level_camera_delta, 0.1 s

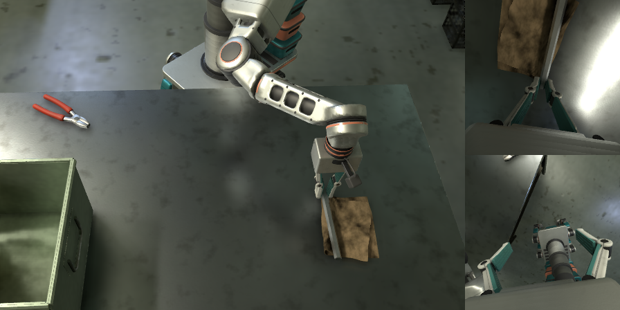R -239 805 1152, 0 100 0, -68 0 73, 144. L 253 1054 668, 0 100 0, -100 0 -8, 16. Camera 1083, 2 81 59, 100 -2 0

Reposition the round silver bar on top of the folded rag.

R500500500 L501495500500501500484
